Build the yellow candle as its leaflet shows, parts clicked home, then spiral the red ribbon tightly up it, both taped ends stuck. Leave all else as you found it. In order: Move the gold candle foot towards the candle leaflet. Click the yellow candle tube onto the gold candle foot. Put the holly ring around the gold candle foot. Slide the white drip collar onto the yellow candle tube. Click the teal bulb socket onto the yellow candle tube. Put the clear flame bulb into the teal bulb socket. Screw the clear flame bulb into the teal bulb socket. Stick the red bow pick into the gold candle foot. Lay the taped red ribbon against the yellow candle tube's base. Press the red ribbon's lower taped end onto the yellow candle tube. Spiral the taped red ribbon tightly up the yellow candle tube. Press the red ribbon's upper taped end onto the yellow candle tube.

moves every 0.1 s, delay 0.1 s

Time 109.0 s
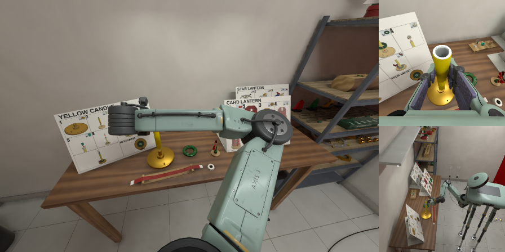C536 R461579365504558581600500496024e548552315

R497503503
R498504503499500501500
R499505502
R500506500
R500506499
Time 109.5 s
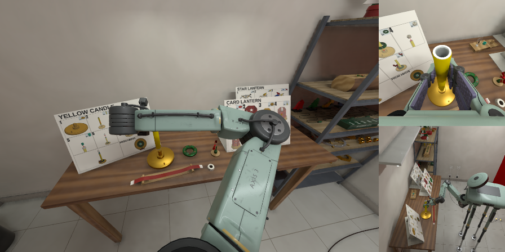C536 R460581367503559581600500496024e548553316

R500506500
R500505500
R499505500
R500506500
R500506500
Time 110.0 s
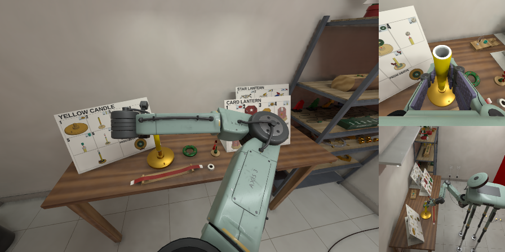C536 R460584367503559581600500496024e548555317

R500506500
R500505500
R500506500
R500508500
R500501501
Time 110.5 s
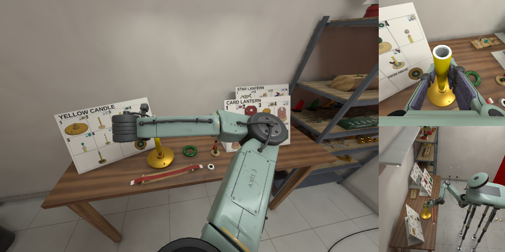C536 R460586367503558581600500496024e548556317

hold
hold
hold
hold
hold
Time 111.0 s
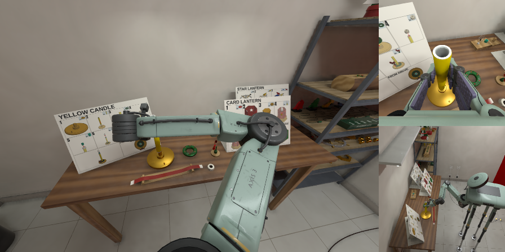C536 R460586367503559581600500496024e548556317

hold
hold
R500502500
R500503500
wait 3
R500503501
hold
R501503501
R501503500
R500503499
R499503499
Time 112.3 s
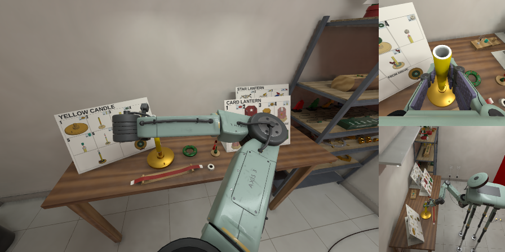C536 R460586367503558581600501496024e548556317

R498503501
hold
hold
R500504502
R500503502
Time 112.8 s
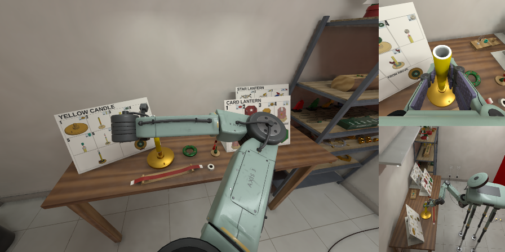C536 R459586367504559581600500496024e547555317

R500503502
R501503502
R502503502
R502503501
R502503500
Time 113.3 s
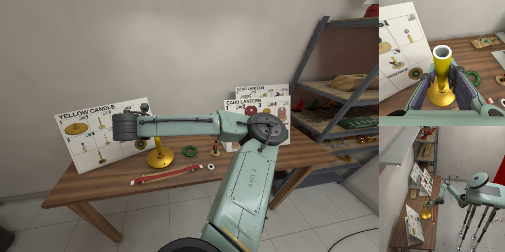C536 R460586367503559581600501496024e548556317

R502503500
R501503500500500499500
R501503499
hold
R500503499
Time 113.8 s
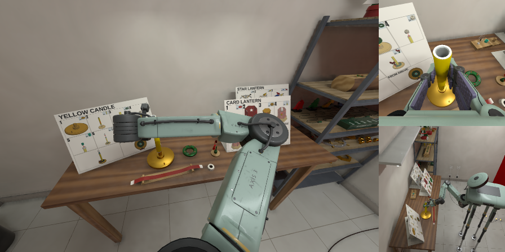C536 R460586366503558581600501496024e549556317

R500503499
R499503499
R499504499
R498504499
R498503500
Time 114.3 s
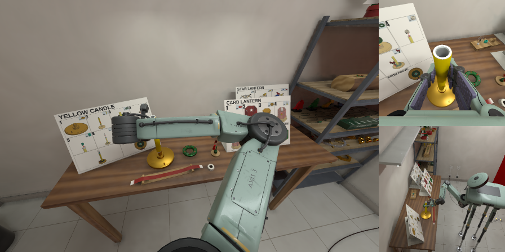C536 R460586366503558582600500496024e548555317

R498503501
R498504501
R498504501
R498503502
hold
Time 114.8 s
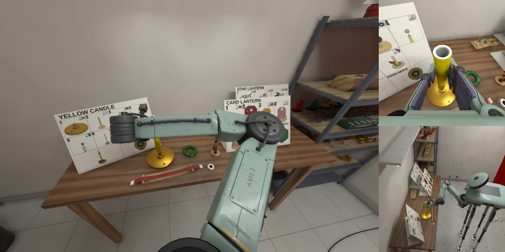C536 R459586367504558581600499496024e547555318

R499503503
R501503503
hold
R502503502
R502503503
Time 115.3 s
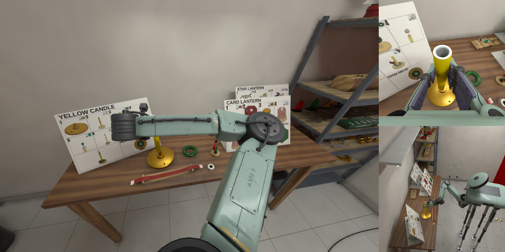C536 R459586367503559581600500496024e547556317

R502503503
R502503502
R503503500
hold
R502503499
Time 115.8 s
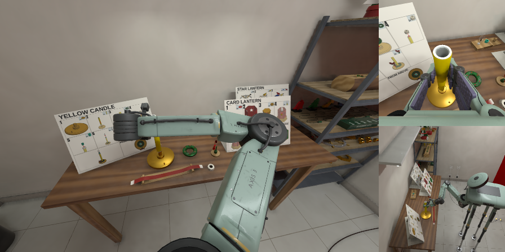C536 R460586367503559581600501496024e549556317

R501501500
R501501501
R501503501
R500504500500500500500
R500504500500500501500
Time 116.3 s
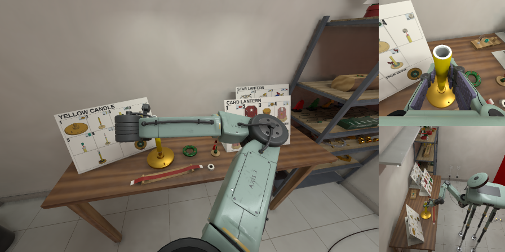C536 R460587367503559581600501496024e549557317

R500504500
R500504500
R499504500
R499504500
R500504500
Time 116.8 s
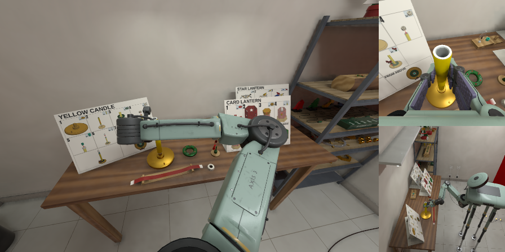C536 R460590368503559581600501496024e549558317

R500505500499500501500
R500505500
R499504499
R499504499
R500505500500500500500
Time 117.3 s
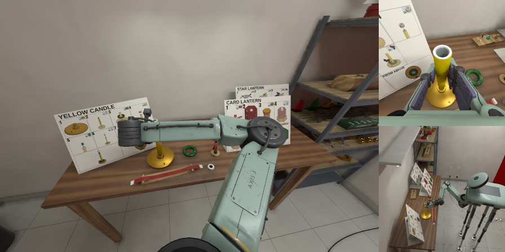C536 R460592367503559581600501496024e549559317

R500504500
R500504500500500499500
R500505500
R501505501
R502505501500500500500
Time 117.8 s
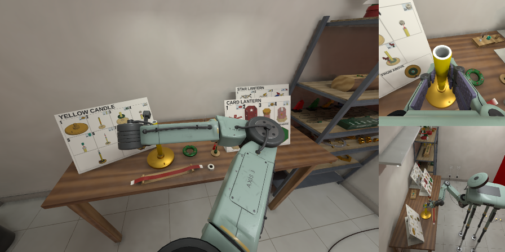C536 R460593367503559581600500496024e549559318

R501506501
hold
R501505501499500500500
hold
R501505501498500499500
R500500501500500500500
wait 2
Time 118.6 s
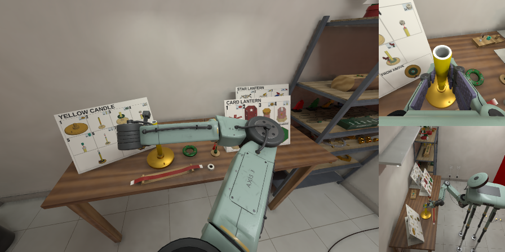C536 R460593367503559581600500497024e548559318

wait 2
R500501500500500500540
R500501500500500500540
R500500500500500500540
R500500500500500500540
R500500500500500500540
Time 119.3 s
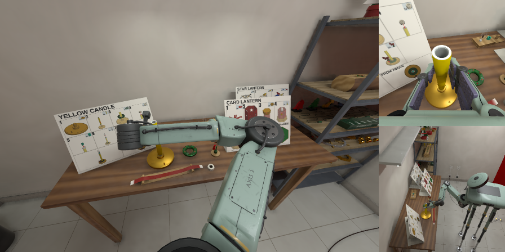C536 R460593367503559581600500497041e548559318

R500500500500500500540
R500500500500500500540
R500500500500500500540
R500500500500500500539
hold
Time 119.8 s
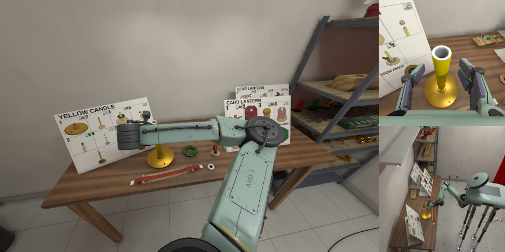C536 R460593367503559581600499497085e548559318

hold
hold
hold
hold
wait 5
R500496494
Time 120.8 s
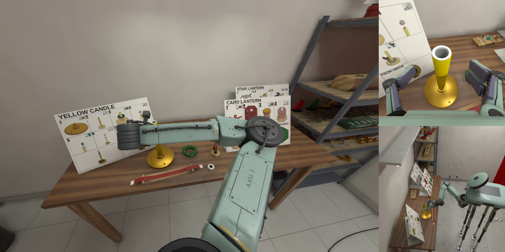C536 R460593367503559581600499497111e548559318

R500490486
R501484477
R503481472500501500500
R515487475499504499500e506486491
R529497482498507499500e517479479
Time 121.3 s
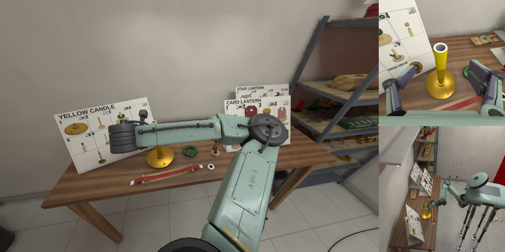C536 R461587357504559581600500496111e549554316

R541506490497508498500e526486473
R544513496497509498500e527500476
R540520506497509498500
R532523515498508498500
R526524520498507498500
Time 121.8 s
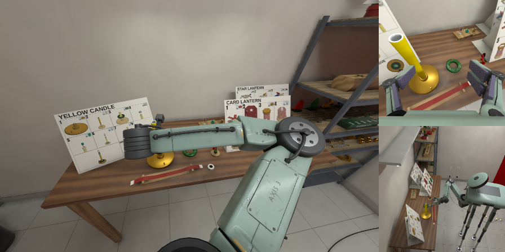C536 R481593355517562577598496481111e562554304

R523526523498506499500
R519528526499505499500
R519530530499506499500
R518532533499506499500
R517531531499505499500
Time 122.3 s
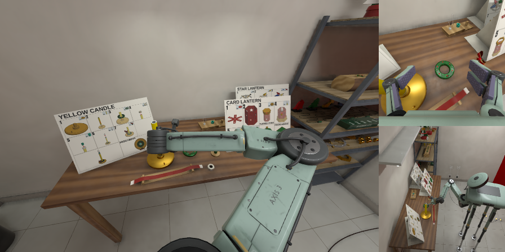C536 R493608369527564572595493470111e564562305

R514524525499503499500
R510516517500502499500
R504509509
R502505505500501500500
hold
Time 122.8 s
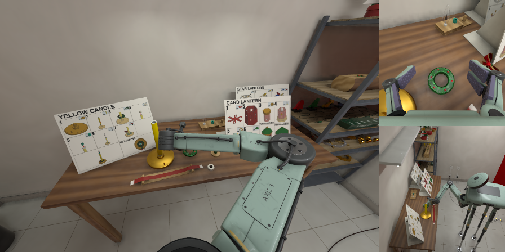C536 R499618379532564570593492465111e564566306

R500500501
hold
hold
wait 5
R501514499500500500492
R502528498
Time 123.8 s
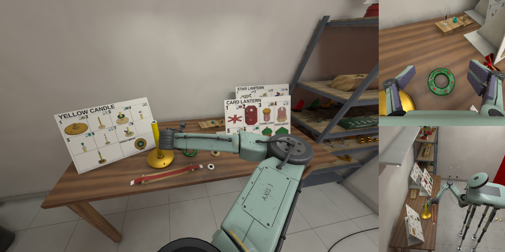C536 R499618380532564570593492465111e564567307

R502533499
R501532499
R501524499e498509503
R501516500
R500507500
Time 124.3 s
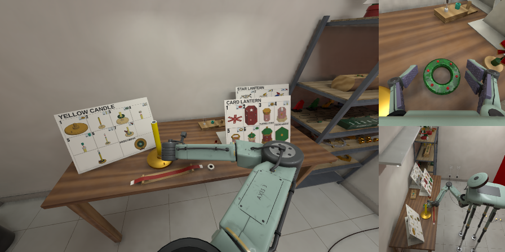C536 R500634379532564570593492465103e564574308

hold
hold
R500500500
R500500500500500500460
R500500500500500499460
R500500500500500499460
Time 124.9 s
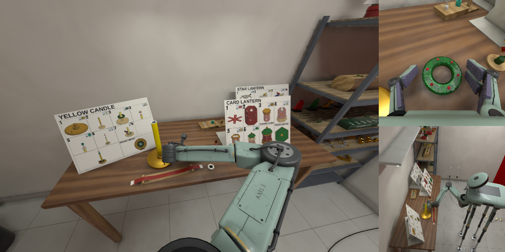C536 R500635379533564570593491465098e563574308

R500500500500500500460
R500500500500500500460
R500501500500500500460
R500501500500500500490
R500501500500500501490
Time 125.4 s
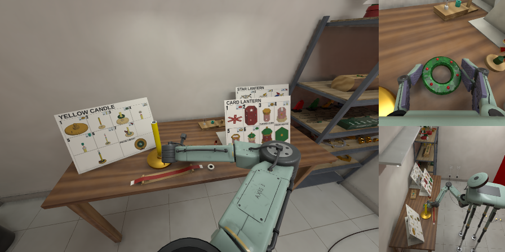C536 R500635379533564570593491464084e563574309

R500501500500499501490
hold
R500501501500500500500
hold
hold
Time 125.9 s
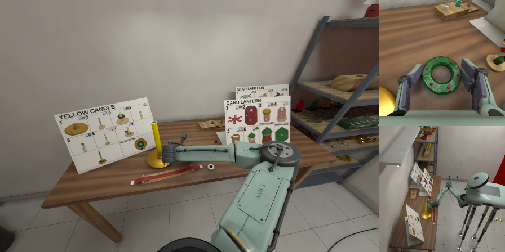C536 R500635379533564570593491465083e563574309

R500501500
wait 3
R500497500
R500492500
R500479499
R498466497
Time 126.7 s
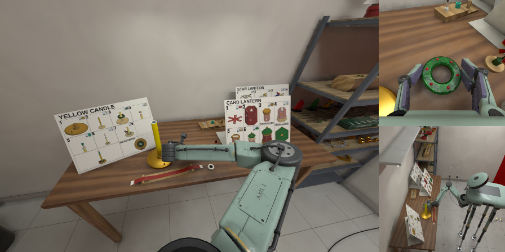C536 R500631379532564570593491465083e564572308

R494458492500498500500
R490456486500497500500
R487454483500497500500
R487455482500497500500
R487455482500497500500
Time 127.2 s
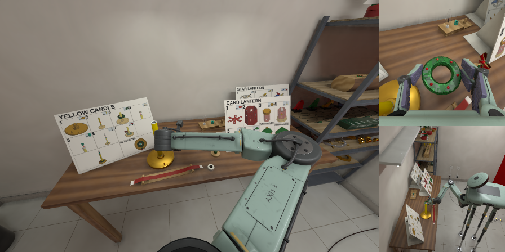C536 R494607371528564571595492470083e564560304

R487455482499497500500e496475494
R486454482499496499500
R485455483500496499500
R485458484500496500500
R484462487500497500500
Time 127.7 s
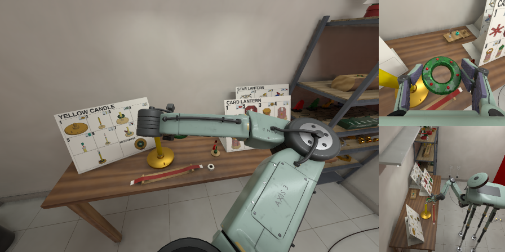C536 R487583362524564573597491477083e561549302

R482465491500496500500
R479468495500495500500
R471471501500494500500
R462475507500492500500e474484514
R457483514500491500500e471487516
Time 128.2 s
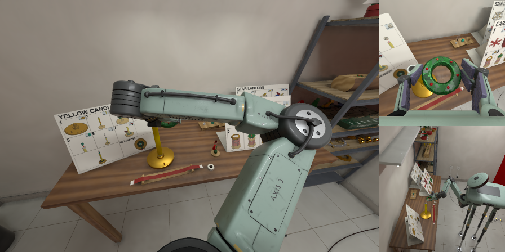C536 R473566361516565574599491487083e552541306

R459493517501491500500
R471505514501494500500
R485513508501497501500
R494515504501498501500
R499512501
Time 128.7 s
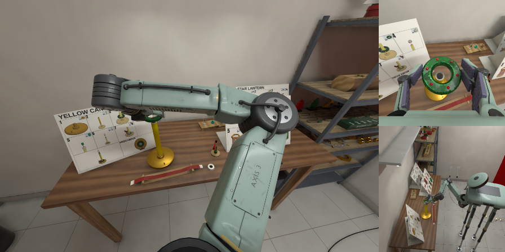C536 R459569367509564576599491496083e543541313

R500507500
R500504500
R500502500
hold
hold
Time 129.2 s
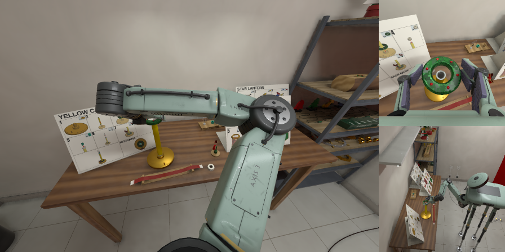C536 R460571367509564576600491496083e544542313

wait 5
R500509500
R500519500
R500531500
R500539501e501511505
R500541501
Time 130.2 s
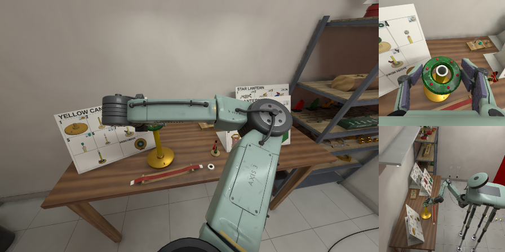C536 R460583367509564576599491496083e544546315

R500541500
R500543500
R499543500
R499541500
R500541500
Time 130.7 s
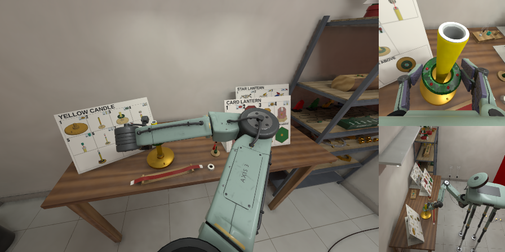C536 R459606367509564576599491496083e544555320

R500541500
R500541500
R500531500e497512505
R500521500
R500512499
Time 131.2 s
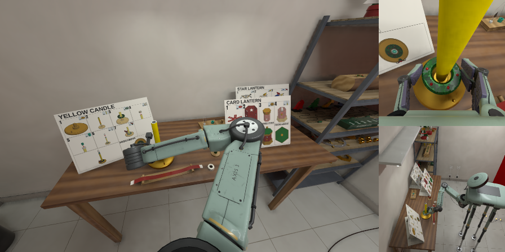C536 R459624367509564577600491496083e542564323

R500506499
R500502500
hold
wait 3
R500501500
R500503500
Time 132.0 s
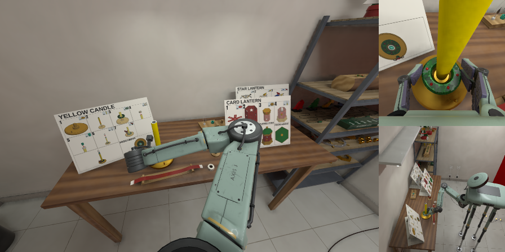C536 R459626367509564576600491496083e542565323

R500505500
R500505500
R500505499
R500506499
R500506500500501501500
